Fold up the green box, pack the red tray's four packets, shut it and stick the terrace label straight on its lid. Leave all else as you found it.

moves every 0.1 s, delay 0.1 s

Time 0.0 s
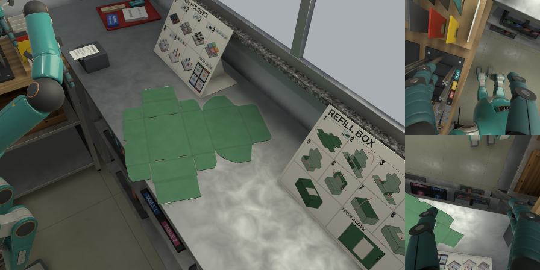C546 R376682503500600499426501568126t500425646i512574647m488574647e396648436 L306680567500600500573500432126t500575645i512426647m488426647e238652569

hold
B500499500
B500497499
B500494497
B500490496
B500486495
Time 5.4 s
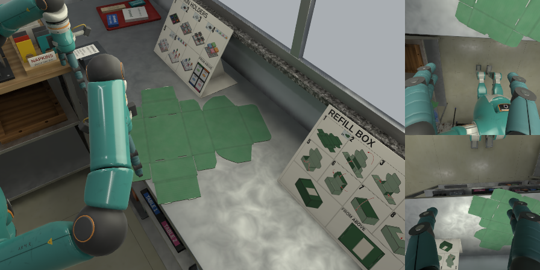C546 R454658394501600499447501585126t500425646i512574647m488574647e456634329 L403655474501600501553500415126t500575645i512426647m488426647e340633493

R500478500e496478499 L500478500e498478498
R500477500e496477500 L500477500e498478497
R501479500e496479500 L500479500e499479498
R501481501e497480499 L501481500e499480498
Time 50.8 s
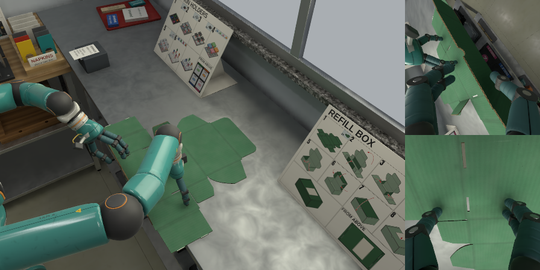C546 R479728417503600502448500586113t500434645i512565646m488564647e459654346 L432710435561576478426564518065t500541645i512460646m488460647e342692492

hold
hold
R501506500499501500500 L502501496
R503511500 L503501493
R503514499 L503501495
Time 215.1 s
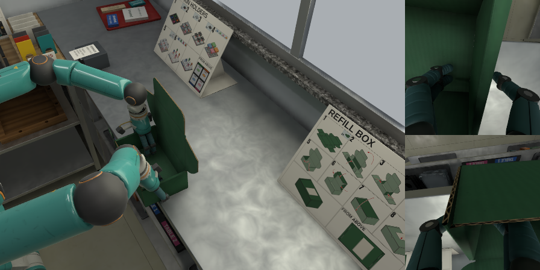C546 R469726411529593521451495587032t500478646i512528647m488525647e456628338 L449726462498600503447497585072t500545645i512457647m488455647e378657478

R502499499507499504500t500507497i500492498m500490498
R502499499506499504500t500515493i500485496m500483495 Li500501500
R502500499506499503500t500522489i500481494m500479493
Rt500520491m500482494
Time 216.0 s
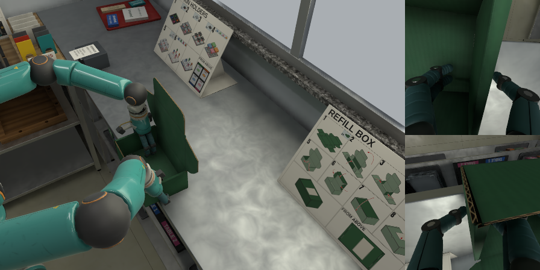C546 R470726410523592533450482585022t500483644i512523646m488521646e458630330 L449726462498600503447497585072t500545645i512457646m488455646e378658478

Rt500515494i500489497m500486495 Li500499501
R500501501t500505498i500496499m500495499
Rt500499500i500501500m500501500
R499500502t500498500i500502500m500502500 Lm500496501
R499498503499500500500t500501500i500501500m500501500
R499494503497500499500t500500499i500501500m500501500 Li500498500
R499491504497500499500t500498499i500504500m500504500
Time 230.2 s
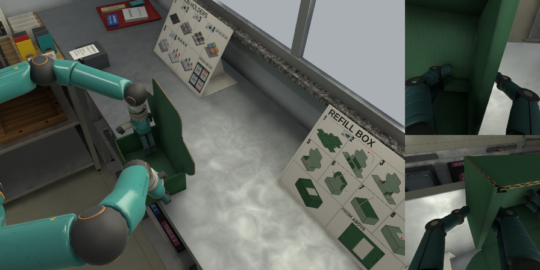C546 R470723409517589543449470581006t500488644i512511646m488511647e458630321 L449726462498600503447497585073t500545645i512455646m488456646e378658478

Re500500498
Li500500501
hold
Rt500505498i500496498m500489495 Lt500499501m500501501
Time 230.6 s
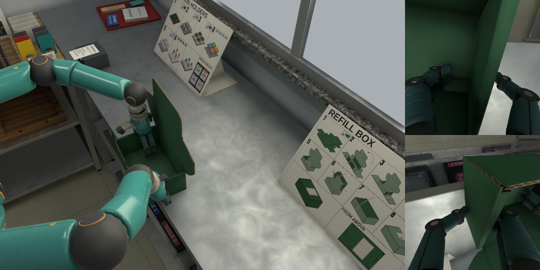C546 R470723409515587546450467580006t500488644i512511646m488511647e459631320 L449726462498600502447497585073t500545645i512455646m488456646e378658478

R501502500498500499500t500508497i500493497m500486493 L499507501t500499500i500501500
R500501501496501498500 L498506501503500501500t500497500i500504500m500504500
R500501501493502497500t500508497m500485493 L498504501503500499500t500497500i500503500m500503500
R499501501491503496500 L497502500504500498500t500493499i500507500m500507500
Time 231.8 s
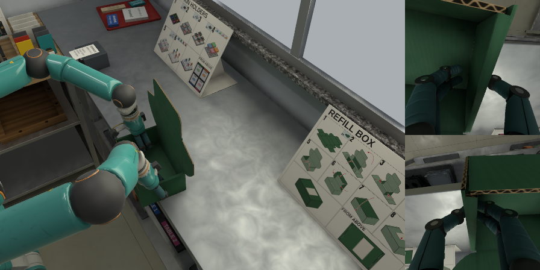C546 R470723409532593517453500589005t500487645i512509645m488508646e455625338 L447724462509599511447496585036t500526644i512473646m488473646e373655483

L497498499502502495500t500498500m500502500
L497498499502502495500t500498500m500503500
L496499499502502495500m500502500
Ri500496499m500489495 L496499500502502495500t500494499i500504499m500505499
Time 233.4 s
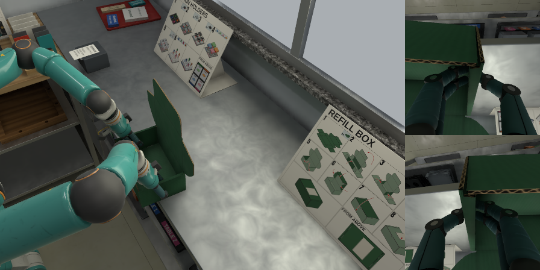C546 R470723409532593517453500588005t500487645i512509645m488508646e455625339 L443721461532593518454499589007t500511643i512487645m488487646e363651490

Lt500495498i500506498m500508498
Lm500508497
Lt500494498i500507498
Lm500509497
Li500507498
Lt500493497i500508497
R501501500 L501500502
R503502502 L502500503m500509497
R507502504500499500500 L505500504500499500500
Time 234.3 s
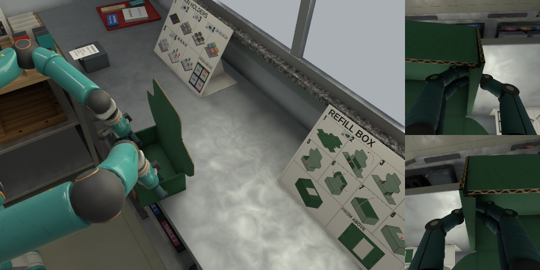C546 R470723409532593517453500588005t500487645i512510645m488508646e455625339 L443721461532593518454499589005t500510643i512488646m488487646e363651490

R511501506 L507500505
R514501508500499500500 L510501507500498500500
R517502510500498500500e500504507 L512501509500498500500
R518502511500498500500 L514500510500498500500
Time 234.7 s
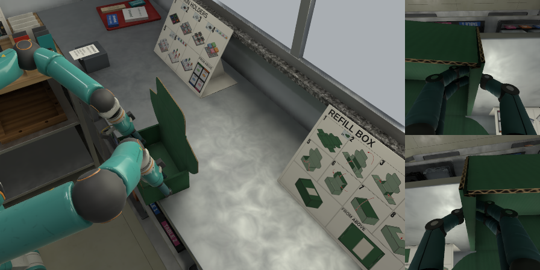C546 R473723412532593517452500588005t500487645i512510645m488508646e455627340 L446721463532593519452499588005t500510643i512488645m488488646e365652489

R519502511500498500500 L514500509500498500500
R519502510500498500500 L513501509500498500500
R518502510500498500500 L513500509500498499500
R516502509500498500500 L512500508500498500500
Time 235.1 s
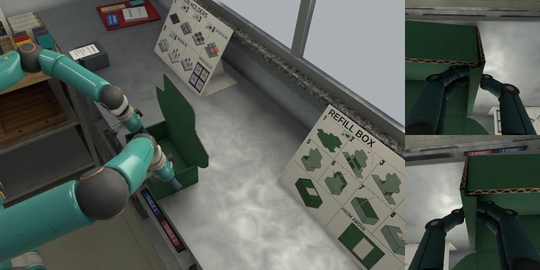C546 R481723416531593518449500586005t500487645i512510645m488508646e456629342 L452721466531593519450499586005t500510643i512488645m488488646e368653487

R514502508 L510500507500498500500
R511502506 L507500505
L503500503
hold
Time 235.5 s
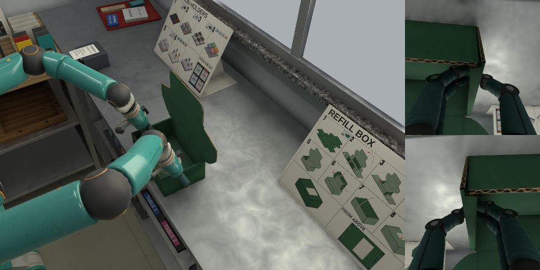C546 R486723420530593519447500585005t500487645i512510645m488508646e456632345 L456721469531593520448499585005t500510643i512488645m488488646e370654486

hold
R500500500
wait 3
R500500500
hold
hold
L500500500
Rt500507497i500497499m500492496 Lt500495498i500505498m500507497
R501501500t500502499i500499500m500497499 Lt500498499i500502499m500502499
R502502500t500499500i500501500m500501500 Lt500501500i500499500m500499500
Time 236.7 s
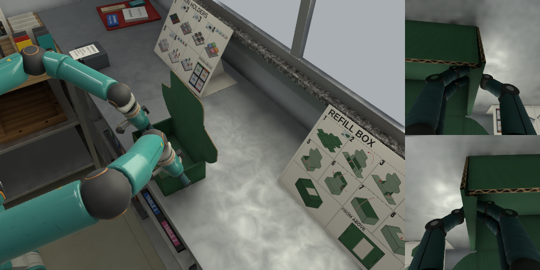C546 R486723420530593519447500585005t500487645i512510645m488509646e456632345 L457721469531593520448499585005t500510643i512488645m488488646e370654486

Rt500498500i500502500m500502500 Lt500502500i500498500m500498500
Rt500496500i500504500m500503500 Lt500504500i500497500m500497500
Rt500495500i500505500m500505500 Lt500505500i500496500m500495500
R500500500500499500500t500494500i500509501m500511500 Lt500507501i500494500m500494500
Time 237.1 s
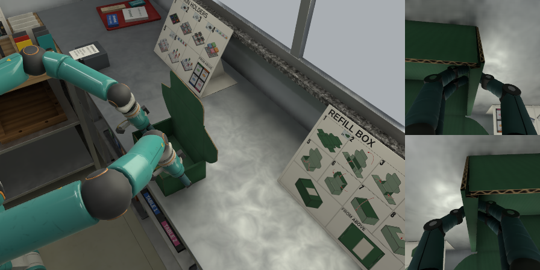C546 R487723420530593519448500585011t500484645i512513645m488512646e456633345 L457721469531593520448499585011t500513643i512485646m488485646e370654485

R500500500t500495500i500507501m500510500 Lt500507501
Rm500507500 Lt500506502i500496501
Rm500502500
R500498500t500498500i500502500m500501500 L500498500t500503501i500498501m500498500
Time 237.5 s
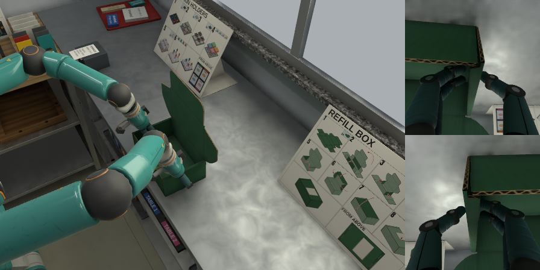C546 R487723420530593519447500585025t500479645i512520646m488521646e456633345 L457721469531593520448499585024t500521645i512480646m488480646e370654486

R499492500 L499492499
R497484499t500497500i500503500m500502500 L498484498t500503500i500497500m500497500
R495473497 L495474497
R494465492t500494500i500506500m500506500 L491466496t500505500i500495500m500496500
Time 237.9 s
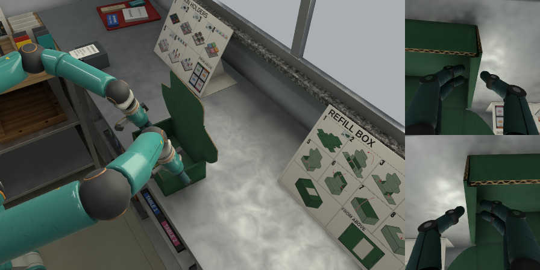C546 R486719420530593519447500585029t500476645i512522646m488523646e456631343 L456716469531593520448499585029t500523645i512478647m488477646e369652486

R491462484500500501500t500494500i500506500m500506500e496475476 L482463498t500506500i500494500m500494500
R487465474501500502500e496475467 L472465499498500500500m500495500
R483468463502500503500t500490500i500511500m500511500e495476454 L460468501497500500500t500511500i500489500m500489500
R481471455502499503500t500495500i500506500m500505500 L451472502496501500500t500504500i500496500m500496500
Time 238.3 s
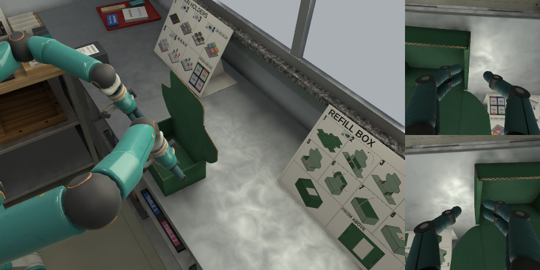C546 R481703411529594521447498585041t500470645i512528646m488528646e455621333 L447701468532593518448501585041t500529645i512472647m488472646e363644490

R481472452502499504500t500488500i500512500m500512500 L449474502495501500500t500511500i500489500m500489500
R482474455502500504500t500496500i500504500m500504500 L452476502496500500500t500504500i500496500m500496500
R486480466501500503500t500489500i500511500m500511500 L463482502497500500500t500511500i500489500m500488500e463488509
R491487478500499502500t500490500i500510500m500510500 L476488502t500511500i500489500m500489500e475491505
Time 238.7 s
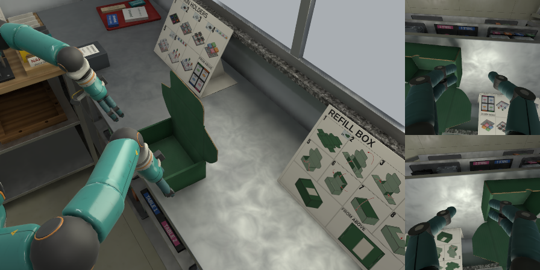C546 R473691392525594524446492584060t500461645i512538646m488538646e451616309 L426690469533593514448506585059t500539646i512463647m488463647e343638498

R496495490 L489495501498500501500t500509500e488495502
R499499497 L497499501
hold
L500500500
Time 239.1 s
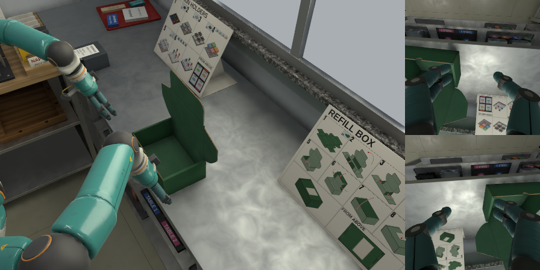C546 R471689388523594524446492584079t500451645i512547646m488547646e449615302 L421688470532594511449507585078t500548646i512453647m488453647e337635499

hold
hold
R500499500
R499498500 L501499500
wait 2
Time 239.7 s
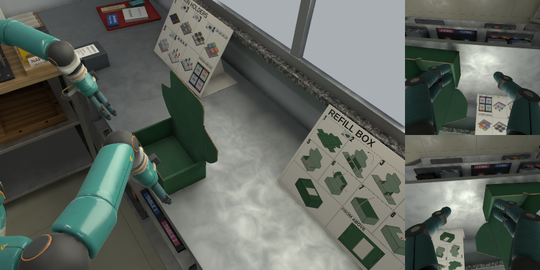C546 R471689388523594524446492584079t500451645i512547646m488547646e449615302 L421688470532594511448507585078t500548646i512453647m488453647e337635499

R500500498t500502500i500499500m500499500 L499500501t500499500m500501500
R498500488499501500500i500498500m500498500 L492499506t500497500i500501500m500502500
R495500475498501501500t500506500i500495500m500496500 L483497513500500502500t500493500i500504500m500505500
R491499457496500502500i500495500m500495500 L470495522500500504500t500496500m500505500
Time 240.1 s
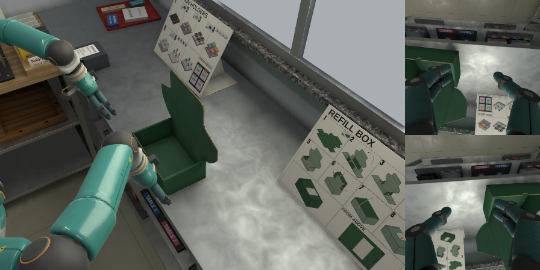C546 R471689386523594524446492584077t500452645i512547646m488547646e449615300 L420688471532594511448507585077t500547646i512453647m488453647e335635499

R488499443495500502500t500508500i500495500m500495500 L460493530500500505500t500493500i500508500m500509500
R486499436494500502500t500505500i500495500m500495500 L454492535500500506500t500496500i500510500m500505500
R486499438494500502500t500505500i500495500m500495500 L453492537500499506500t500492500i500508500m500508500
R489499451495500502500t500505500i500495500m500495500 L454492536500499506500t500495500i500510500m500505500
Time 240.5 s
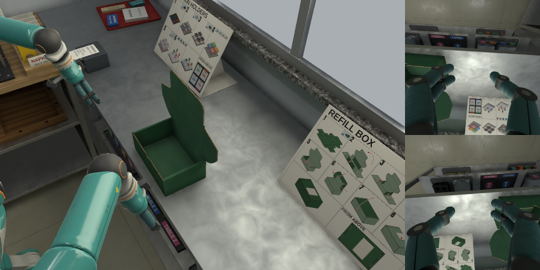C546 R466688364521596518446496584065t500460645i512541646m488541646e442622281 L405685482526596511448504585063t500540646i512460647m488461647e319634501

R493500466496500502500i500495500m500495500 L457493534500500506500t500492500i500505500m500509500
R497500482t500501500i500499500m500499500 L467495527500500505500t500495500i500505500m500505500
Rt500506500i500495500m500495500 L477497518500499504500t500495500i500505500m500505500
R500500500499501500500t500502500i500498500m500498500 L489499509t500498500i500503500m500501500
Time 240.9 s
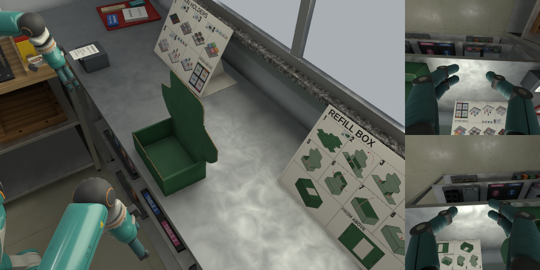C546 R462688349519597513446499584056t500464645i512536646m488537646e435629268 L387682497519598511448500585048t500533646i512468647m488468647e302633499

Rt500507499i500495499m500495499 Lt500494499i500506499m500505499
Rt500498500i500500501m500499500 L500500500t500498499i500502499m500502499
Ri500501500m500501500 Lt500493499i500505499m500505499
Rm500501501 Lt500501500i500499500m500500501
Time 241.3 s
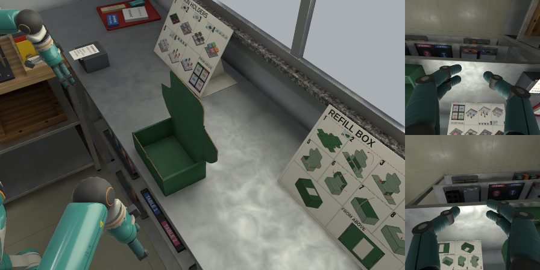C546 R462688349519597512447499585048t500468645i512533646m488533646e435629269 L384682499517598512447499585039t500528645i512473646m488472646e300632498

Lm500500501 B501502500
B502504499
B503507498
B504511497
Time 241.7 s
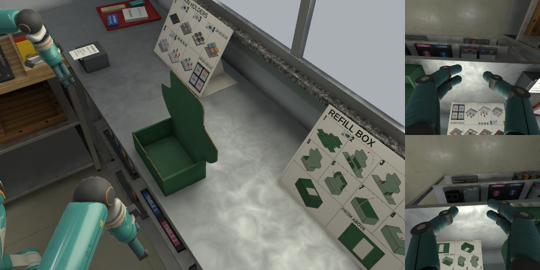C546 R462688349519597512447499585052t500465645i512535646m488534647e435629269 L384681499517598512447499585039t500528645i512473646m488472647e300632499

R500500500 B506514497
B507517496
B508519496
L500500501 B509522495
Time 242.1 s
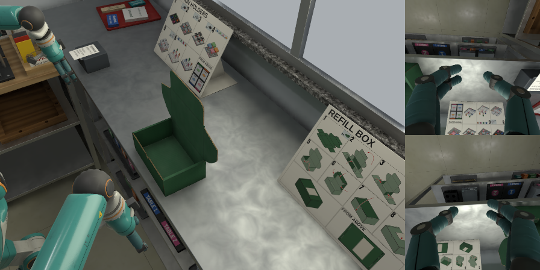C546 R461688354519597512448499585053t500465645i512535646m488534647e433629274 L384682505517598512448499585040t500529645i512472646m488472647e300632505

B511524494
B512527493
B512529493
B513531493
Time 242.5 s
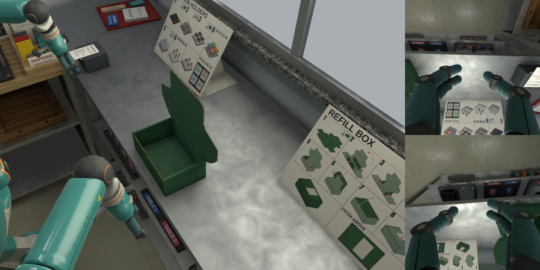C546 R459688363519597512449499586053t500465645i512535646m488534647e430629284 L385681515517598511449499586040t500529645i512472646m488472647e301632517

B514533492
B515535492
B516536492
B516538491
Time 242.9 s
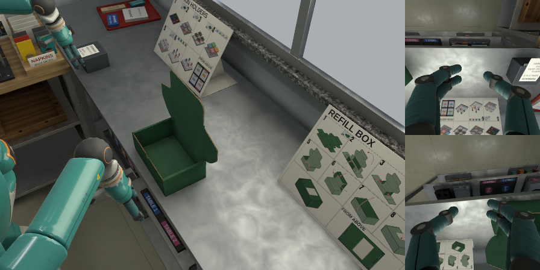C546 R457688375519597511451499587053t500465645i512535646m488534647e426629296 L386681529517598511451499587040t500529645i512472646m488472647e302632532

B516539491
B517539491
B517539491
B517540490
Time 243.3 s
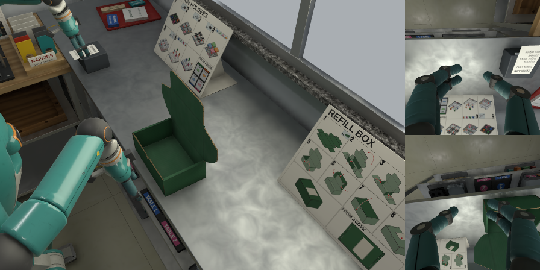C546 R454688389520597511454500589053t500465645i512535646m488534647e421629312 L388681545518598510454499589040t500529645i512472646m488472647e304632551

B517540490
B517540490
B517539491
B517538491
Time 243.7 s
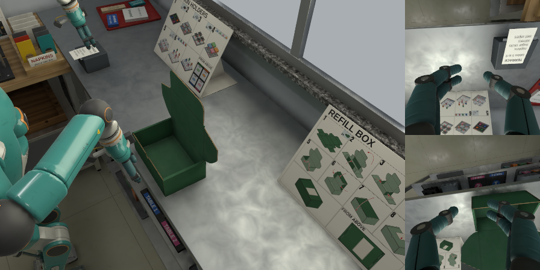C546 R452688404520597510456500590053t500465645i512535646m488534647e417629328 L390682562518598510456499590040t500529645i512472646m488472647e307632570

B516538491
B515537491
B515535492
B515533492
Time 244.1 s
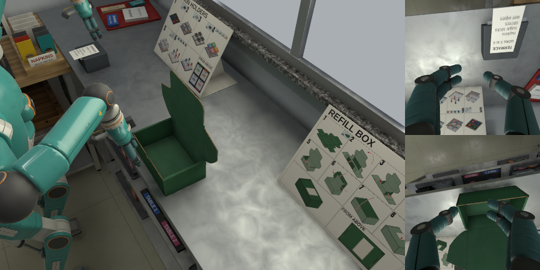C546 R451688419520597510459500591053t500465645i512535646m488534647e413629343 L393682578518598509459499591040t500529645i512472646m488472647e310632588

B514532493
B512530493
B511527494
B511525494
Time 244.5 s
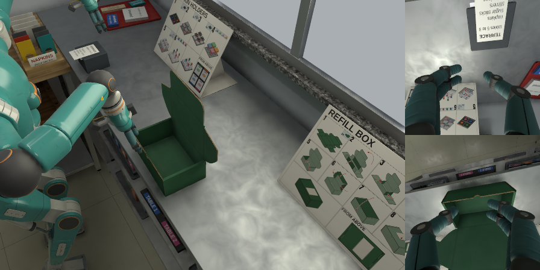C546 R450688431520597509461500592053t500465645i512535646m488534647e411629356 L396682591518598509461499592040t500529645i512472646m488472647e313632603

B510523495
B508520495
B507517496
B506514496
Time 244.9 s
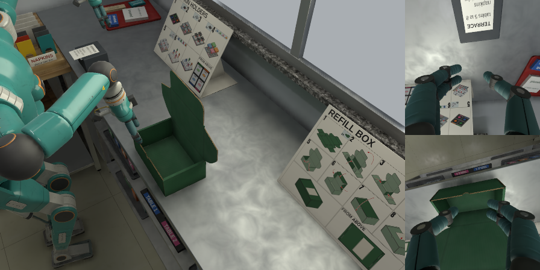C546 R449688440521597509462500593053t500465645i512535646m488534647e409629365 L398682601518598509462499593040t500529645i512472646m488472647e315632614

B505511497
B504508498
B502505499
hold
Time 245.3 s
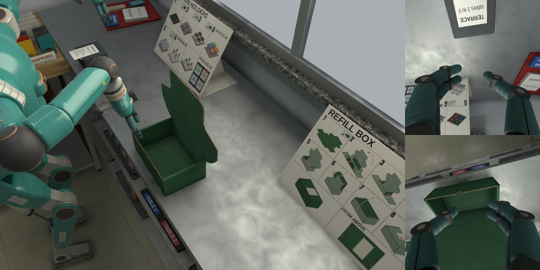C546 R449688444521597509463500593053t500465645i512535646m488534647e408629370 L399682606518598508463499593040t500529645i512472646m488472647e316632620

hold
hold
hold
hold
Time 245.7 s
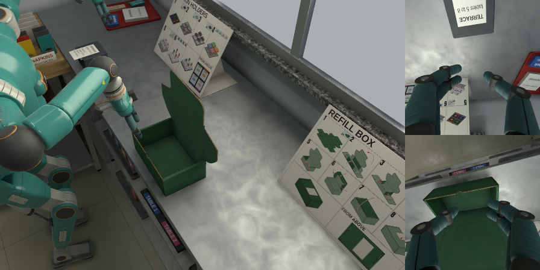C546 R449688444521597509463499593053t500465645i512535646m488534647e408629370 L399681606519598509463499593040t500529645i512472646m488472647e316632620

hold
hold
L500503509501500500500
L500507521502500501500
L500512536503499501500t500497500i500502500m500503499
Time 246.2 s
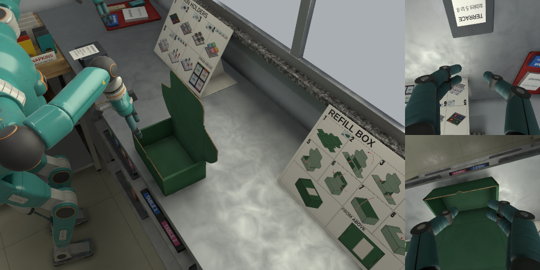C546 R449688444521597509463499593053t500465645i512535646m488534647e408629370 L399682607519598509463498593040t500529645i512472646m488472647e316632620

L500516548503499501500t500498501m500502500
L501518555504499501500t500497500i500502500m500503500
L500519557505498502500t500499500i500502500
L500519557505498502500t500497499i500502500m500503500
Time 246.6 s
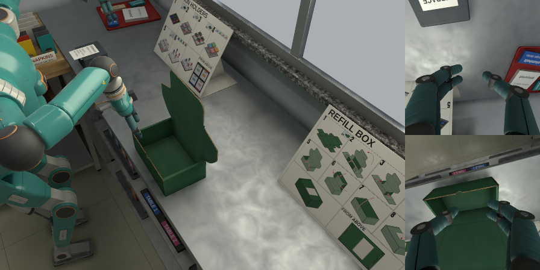C546 R449688444521597509463500593053t500465645i512535646m488534647e408629370 L400688626517598513462494592036t500527645i512474646m488474647e315634621

L501519557505499501500t500499500m500501500
L501519557505499501500t500497500i500502500m500502500
L501519557505499501500t500499500m500501500
L501519556505499502500t500497500i500502500m500503500e519508501
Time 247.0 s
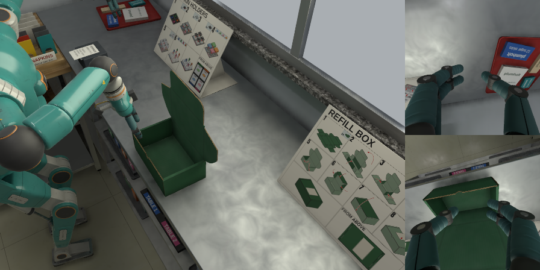C546 R449688444521597509463500593053t500465645i512535646m488534647e408629370 L400696651514597520460487591032t500525645i512476646m488476647e319638622

L501518552505499501500t500501500i500499500m500501500
L501512541504499501500t500500501i500500501
L500509527503499501500m500499500
L501504513
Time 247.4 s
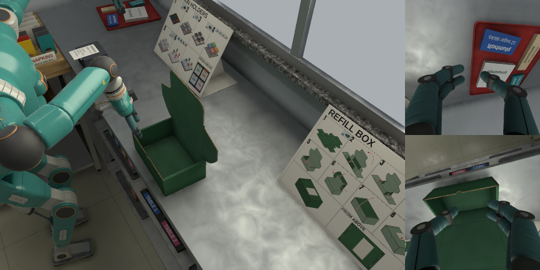C546 R449688444521597509463500593053t500465645i512535646m488534647e408629370 L400704673511596525459481589030t500524645i512477646m488478646e328642622

L501501504i500501500
hold
hold
L500500500
